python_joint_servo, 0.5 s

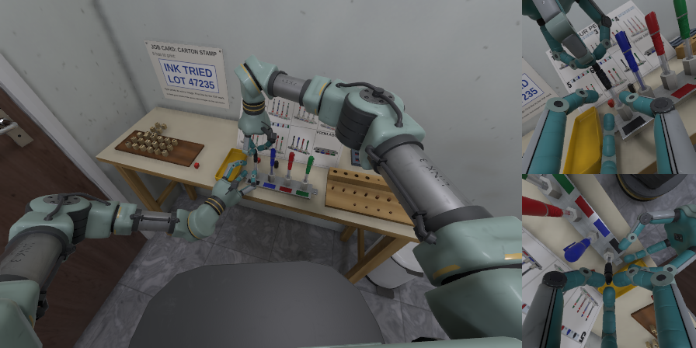R joints 90 3 -91 55 -124 108 107, 609 -9 142, 0 0 -100, 0 100 0, 13, tips 0 -15 132, 13 7 132, -12 7 133. L joints 62 32 -111 102 -40 -63 -128, 575 21 82, 82 -57 0, -57 -82 0, 36, tips 0 26 146, 23 -13 146, -23 -13 147. Torso joints 363. Base. Camera 106 -3 595, 66 -3 -75, -5 -100 0
right.servo_j([1.570, 0.061, -1.590, 0.964, -2.169, 1.881, 1.870])
right.gripper.move(0.013)
right.move_thumb(0.000, -0.015, 0.132)
right.move_index(0.013, 0.007, 0.132)
right.move_middle(-0.012, 0.007, 0.133)
left.servo_j([1.089, 0.567, -1.942, 1.780, -0.698, -1.092, -2.236])
left.gripper.move(0.036)
left.move_thumb(0.000, 0.026, 0.146)
left.move_index(0.023, -0.013, 0.146)
left.move_middle(-0.023, -0.013, 0.147)
torso.move(0.363)
base.move(0.000, 0.000, 0.000)

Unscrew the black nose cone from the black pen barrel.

right.servo_j([1.511, 0.054, -1.497, 0.949, -2.295, 1.942, 2.520])
right.move_thumb(0.000, -0.014, 0.132)
left.move_thumb(0.000, 0.026, 0.147)
left.move_index(0.024, -0.013, 0.146)
